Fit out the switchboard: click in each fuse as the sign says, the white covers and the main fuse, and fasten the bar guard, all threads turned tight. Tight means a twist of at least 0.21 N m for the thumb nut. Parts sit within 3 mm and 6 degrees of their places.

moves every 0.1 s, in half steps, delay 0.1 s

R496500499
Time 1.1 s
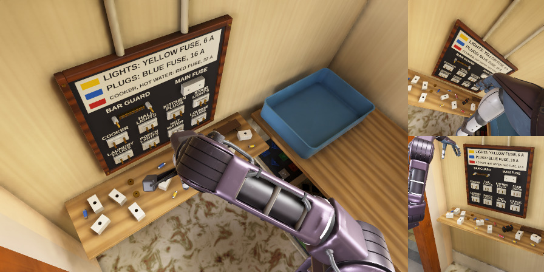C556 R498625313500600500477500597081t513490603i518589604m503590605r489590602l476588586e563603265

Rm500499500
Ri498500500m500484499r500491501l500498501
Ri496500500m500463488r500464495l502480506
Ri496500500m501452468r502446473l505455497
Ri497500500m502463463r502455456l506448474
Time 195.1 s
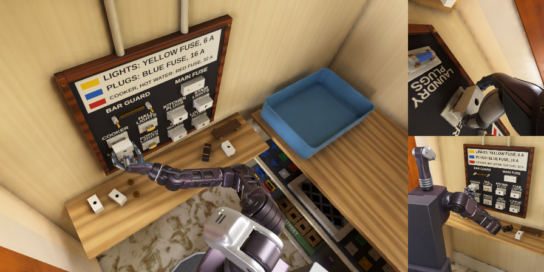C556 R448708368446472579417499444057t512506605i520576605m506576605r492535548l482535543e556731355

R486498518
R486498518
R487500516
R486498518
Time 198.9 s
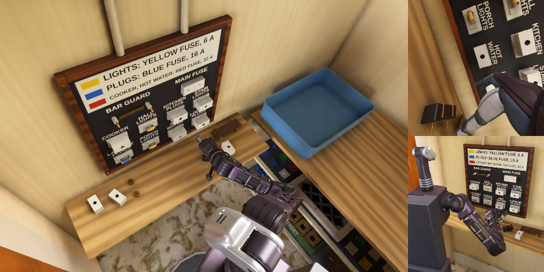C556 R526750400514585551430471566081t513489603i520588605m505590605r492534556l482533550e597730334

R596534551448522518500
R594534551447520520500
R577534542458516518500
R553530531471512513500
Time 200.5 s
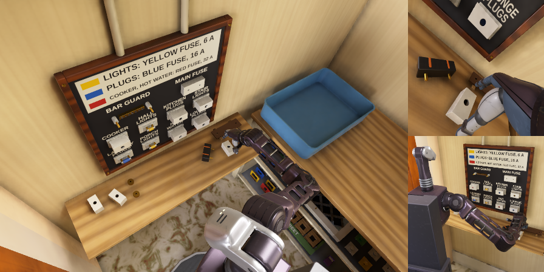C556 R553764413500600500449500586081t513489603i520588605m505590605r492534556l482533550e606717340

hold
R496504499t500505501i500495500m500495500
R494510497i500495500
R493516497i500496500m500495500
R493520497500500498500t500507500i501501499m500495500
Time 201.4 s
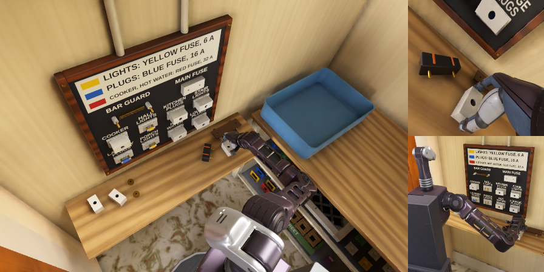C556 R552769413501600500449500586068t513500604i520580607m505581605r492534556l482533550e604719340

Rt500506500m500495500
Rt500501500m500495500
Rt500509500i500497501m500496500
Rt501524498i499489503m500489499r500500498l500500498
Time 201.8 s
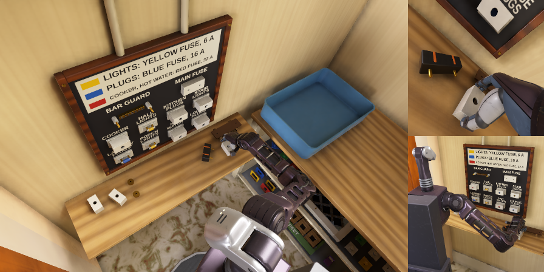C556 R552770413501600500449500586066t513504604i520587605m505577605r492534556l482533550e604720339

Rt502538492i499481503m500483497
Rt502539490i499482502m500479496r500500497
Rt502539489i499483501m500476495l501500498
Rm499475495r500500498
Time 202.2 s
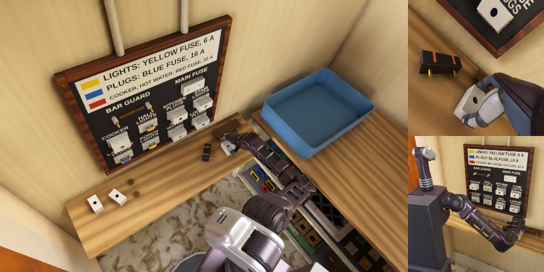C556 R552770413500600500449500586057t513508605i519579607m505578605r492534553l482533548e604720339

Ri500486501r500500498l501500498
Rr500500498l500500498
hold
R498494498m500475495r500500498l500500498
R498482498
R491466494506498499500
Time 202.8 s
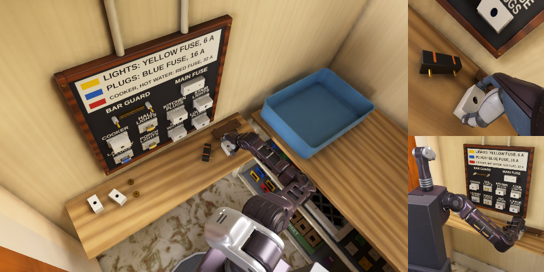C556 R552770413501600500449501586057t513508605i519579607m505577605r492534550l482533545e604720340

R480454490515492499500r500501498l500501499
R465454481523484496500
R450458472534478494500
R437464465544472494500
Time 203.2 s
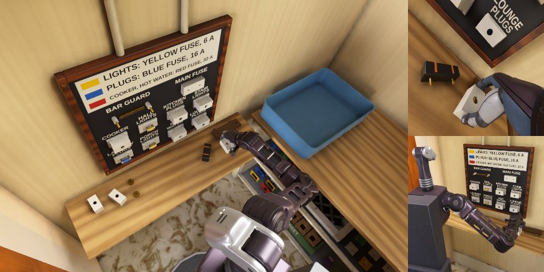C556 R549762411502600509444493583057t513508605i520579607m505577605r492534548l482534544e606719338

R430470460548468493500
R426474459549466491500r499501499l500501499
R425476457547464491500
R423478456547464489500
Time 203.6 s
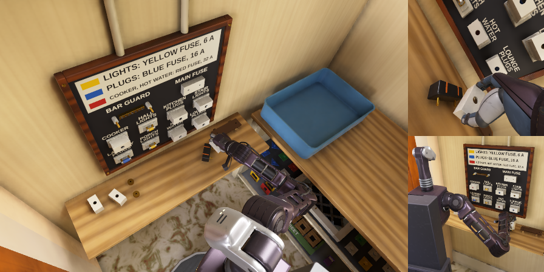C556 R535755405502591541427473563057t513508605i520579607m505577605r492535548l482535543e605725332

R423480454547464489500
R425482455545462488500
R425482457545462486500
R424484459545464486500
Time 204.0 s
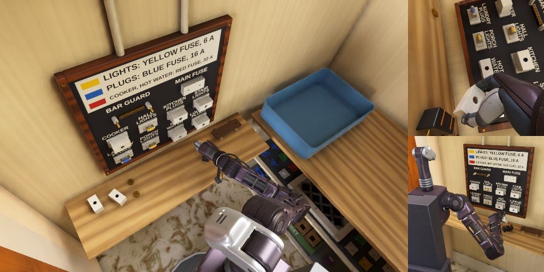C556 R519750396494572569412464531057t513508605i520579607m505577605r491535547l482535543e601731327

R425484457545464486500
R426486459543462486500
R428486462545462488500
R428486463545464488500
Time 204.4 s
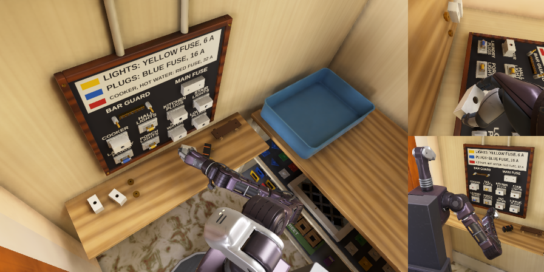C556 R503746388480548585405469495057t513508605i520579607m505577605r491535547l482535543e596734328

R429484466547464489500
R428484470549464489500
R432484472549464491500
R437486480542468494500t501538489r500501500
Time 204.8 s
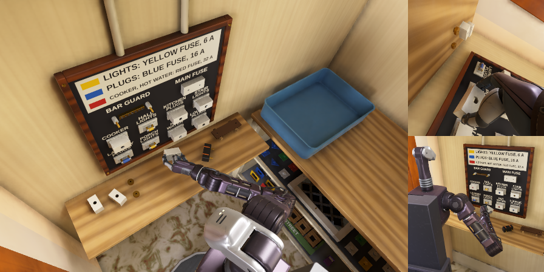C556 R488742382460520589409484462057t513508605i520579607m505577605r491535547l482535543e590736333

R449488490532476494500
R463492501521484496500
R478496506
R491500506
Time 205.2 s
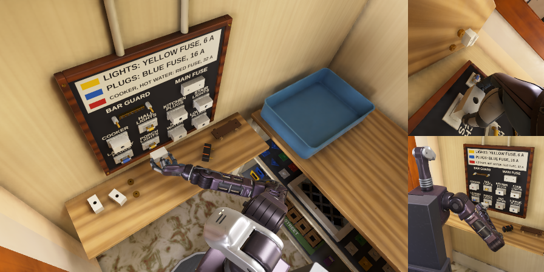C556 R476739379444501583417500444057t513508605i520578607m505577605r491536547l482535543e584735340

hold
hold
hold
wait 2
R497498504
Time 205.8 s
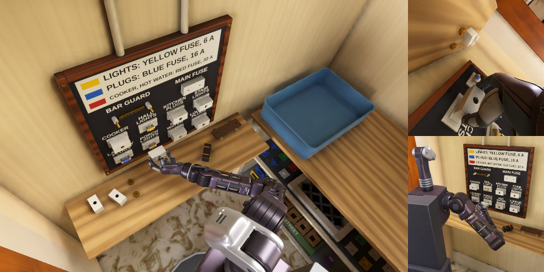C556 R475739380444500583417500444057t513508605i520578607m505577605r491536547l482535543e583735341

R494498509
R491498515500502498500
R490498520
R488498520
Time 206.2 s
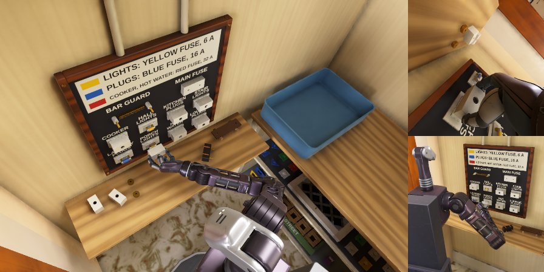C556 R474739383444500583417501444057t513508605i520578607m505577605r491536547l482535543e582734343

R486498518
R486498518
R486498518
R486500518
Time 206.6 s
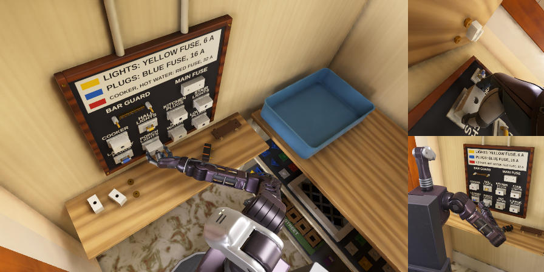C556 R472739387444500583417501444057t513508605i520578607m505577605r491536547l482535543e580733346

R486500518
R488498520
R483498525
R482500529t503539489i499484501m499478496
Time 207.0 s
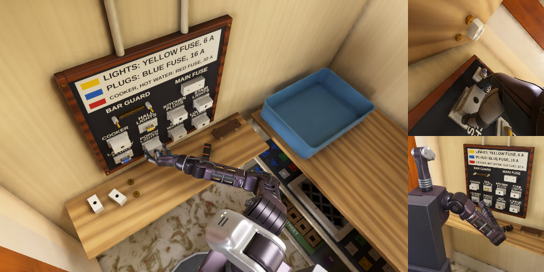C556 R470739389444501583417501444057t513508605i520579607m505577605r491536547l482535543e577733347

R482500531
hold
R484498528
hold
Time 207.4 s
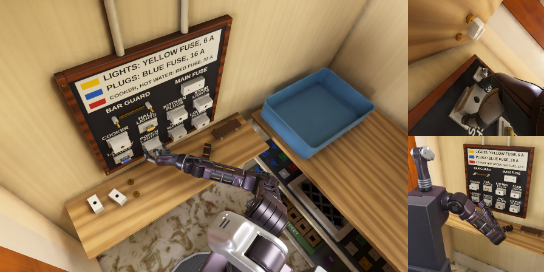C556 R470739389444501583417501444057t513508604i520578607m505577604r491536547l482535543e576733348

hold
hold
R493500517t501521497i499492501m500489499
R498500508t500501500i500500501m500500501
R500498500t500498500i500502500m500502500
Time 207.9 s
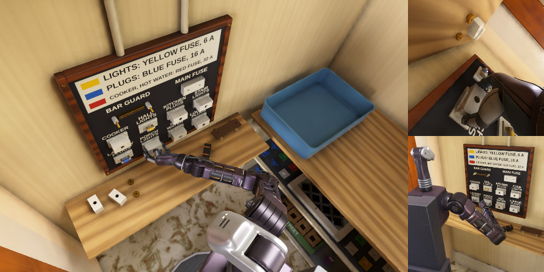C556 R470739389444501583417501444058t513507604i520579607m505577604r491536547l482535543e576733348

R505498493t500496500i500503500m500503500
R509498483t500486499i500503499m500509500r500500501l500500501
R513500476t500486499i500504499m500510500r500500503l500498504
R509500465496500499500t500492499i500506498m500505500r500499503l500499503
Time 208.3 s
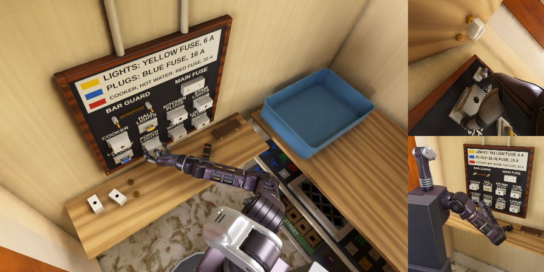C556 R471739388444501583417501444068t513502604i520584606m505581604r491536547l482535543e578733347

R501504455488498498500t500499500i500506498m500498500r500498505l501498504
R479508449477494493500t500503501m500495501r500499503l500500503
R459512447467492490500i500501500r500500503l500500501
R437518445458492484500i500498500r500500502l500500501
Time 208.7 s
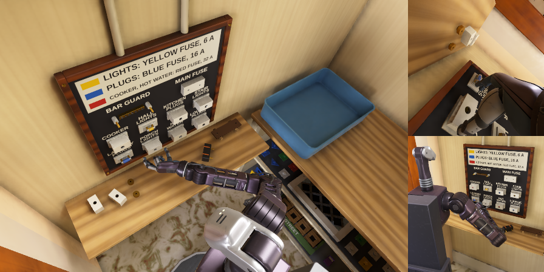C556 R471740380443509582418498443079t513494604i520587605m505585605r491534552l482533547e580732347

R423524444451494478500i500496500l500500501
R413526444450494472500r500500502
R409526444452494466500
R405528443455494461500r500500501l501500501
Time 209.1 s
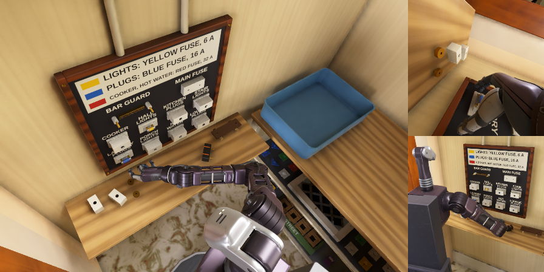C556 R456746369444542571419490442075t513495605i520583605m505583606r492534554l481534549e565727357

R404528440457494459500r500499501
R402528438457494457500
R398528435457494457500l500499501
R397528435457494459500
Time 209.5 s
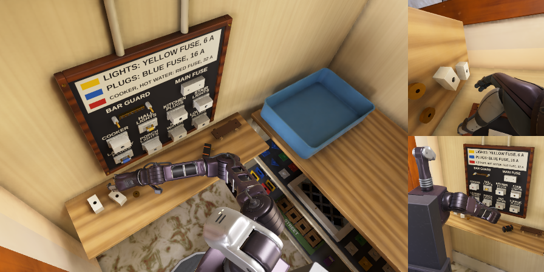C556 R436753356459576551419495441075t513495605i520583605m505583606r492534556l482533550e537721361

R398526435458496463500
R419528445467498471500
R446528461477498481500
R475524481488498489500
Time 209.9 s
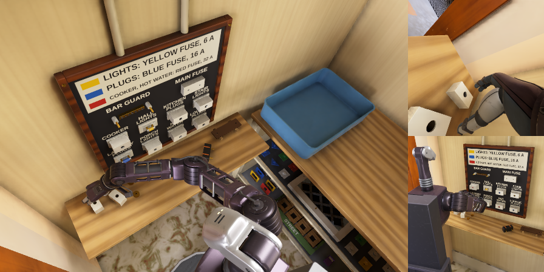C556 R416760343480595526421500439075t513495605i520583605m505583606r492534556l482533550e508714351

R493516495
hold
hold
R500500498
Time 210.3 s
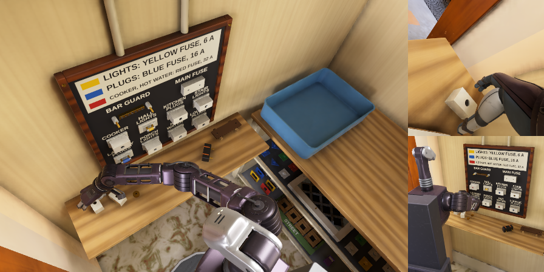C556 R413764341484597520421500438075t513495605i520583605m505583606r492534556l482533550e503713346

hold
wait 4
R502498498
hold
R503500496
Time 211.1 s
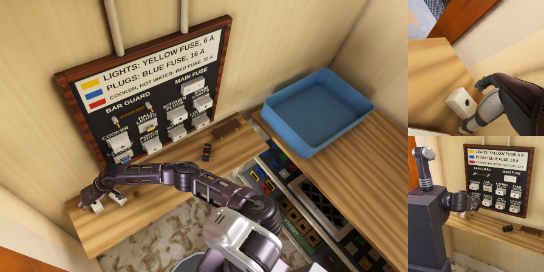C556 R413764341484597520421500438075t513495605i520583605m505583606r492534556l482533550e503713346

hold
hold
hold
R500504498t500505500i500494500m500496500
R501510496
